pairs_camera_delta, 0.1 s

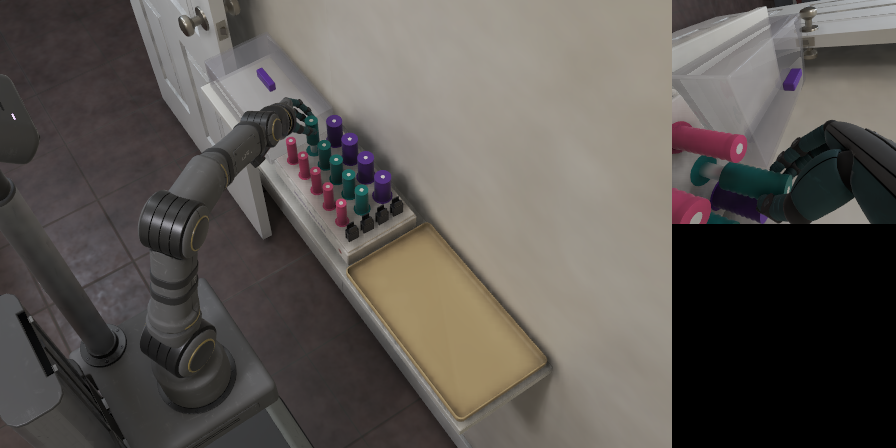R -56 -206 1597, 65 22 73, -31 -80 52, 21, tips 12 20 105, 18 53 106, 3 54 105. Base. Camera 1347, -4 -55 -83

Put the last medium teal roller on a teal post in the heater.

position x=+1 y=+4 z=+7 grip=-15 thumb thumb_x=+2 thumb_y=+16 thumb_z=-4 index index_x=-1 index_y=-12 index_z=-4 middle middle_x=+0 middle_y=-4 middle_z=-1 | base forward=+0 left=+0 turn_left=+0.0
